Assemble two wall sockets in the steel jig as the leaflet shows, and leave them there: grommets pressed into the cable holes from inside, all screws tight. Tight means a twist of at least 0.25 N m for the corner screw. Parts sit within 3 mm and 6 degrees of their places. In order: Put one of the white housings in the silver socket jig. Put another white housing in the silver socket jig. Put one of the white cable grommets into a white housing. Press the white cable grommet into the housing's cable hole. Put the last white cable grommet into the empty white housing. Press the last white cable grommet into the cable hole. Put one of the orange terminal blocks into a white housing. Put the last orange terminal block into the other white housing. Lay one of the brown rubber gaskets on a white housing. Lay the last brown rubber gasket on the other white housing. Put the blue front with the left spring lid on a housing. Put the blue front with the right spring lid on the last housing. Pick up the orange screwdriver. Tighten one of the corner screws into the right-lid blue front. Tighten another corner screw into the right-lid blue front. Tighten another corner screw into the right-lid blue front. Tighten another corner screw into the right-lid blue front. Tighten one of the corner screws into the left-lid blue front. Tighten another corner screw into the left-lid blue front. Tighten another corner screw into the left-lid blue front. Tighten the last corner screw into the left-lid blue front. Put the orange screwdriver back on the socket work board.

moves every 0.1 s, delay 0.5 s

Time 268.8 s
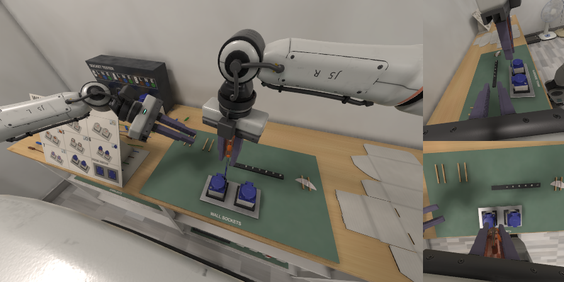C547 R514585310500600500592500460025e582520279 L488584331584555500487519403020e375545282

R500500500500440500500
R500500500500440500500
R500500501500441500500
R500500501500441500500
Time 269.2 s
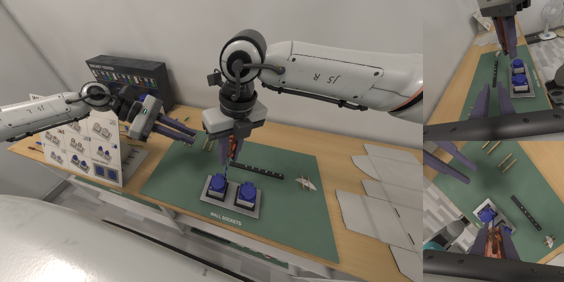C547 R514585310500600500588500547025e582523279 L488584331584555500487519403020e375545282

R500500500500441500500
R500500500500440500500
R500500500500440500500
R500500500500441500500
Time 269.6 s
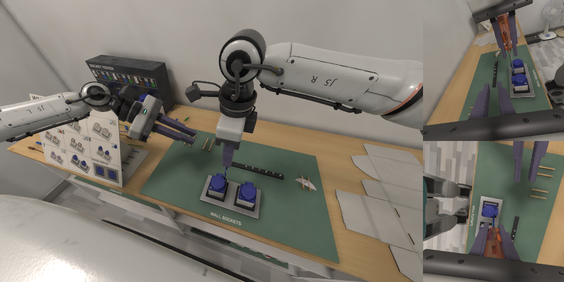C547 R514585310500600500518500598025e582526280 L488584331584555500487519403020e375545282

R500500500500441500500
R500500500500440500500
R499500500500440500500
R499500500500445500500
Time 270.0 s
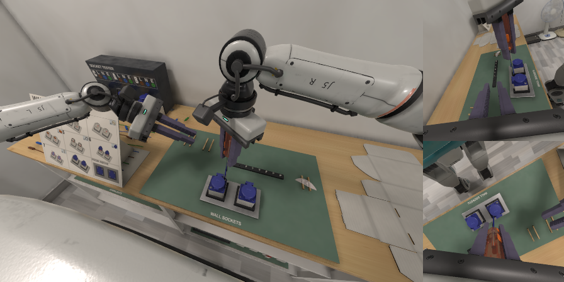C547 R514585310500600500434500575025e582528280 L488584331584555500487519403020e375545282

R500503500500466500500
R500507500500491500500
R500507500500522500500
R501507501500546500500
